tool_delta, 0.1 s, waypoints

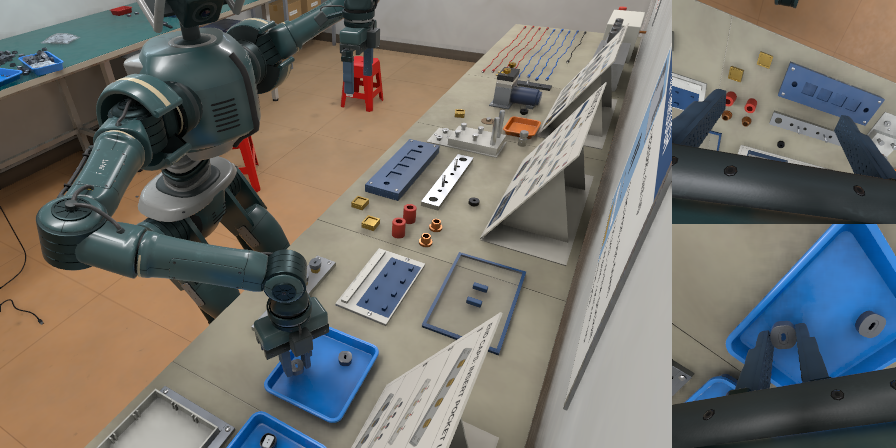R -91 690 516, 0 100 0, 88 0 48, 24. L 40 403 1092, 0 100 0, 39 0 92, 110. Base. Camera 725, -2 60 80, 100 3 0

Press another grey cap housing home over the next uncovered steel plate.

R506502480500500500486 L500499500 B500499500
